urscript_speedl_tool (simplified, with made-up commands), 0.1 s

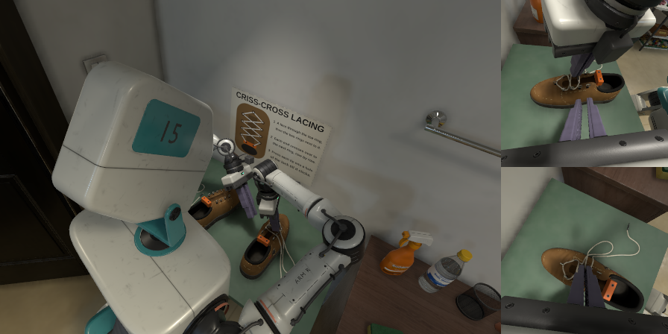R 165 801 551, 26 96 -7, -26 0 -97, 4. L 78 794 597, 42 73 -54, -53 -29 -80, 12. Base. Camera 924, 6 68 73, 100 -9 0

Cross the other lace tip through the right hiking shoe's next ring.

right: speedl(in_tool([-0.028, 0.009, 0.035, -0.04, -0.09, 0.15]), a=5)
right: rq_move(254)
left: speedl(in_tool([0.005, -0.006, 0.030, 0.00, 0.00, 0.00]), a=5)
left: rq_move(231)
set_base([0.000, 0.000, 0.00])
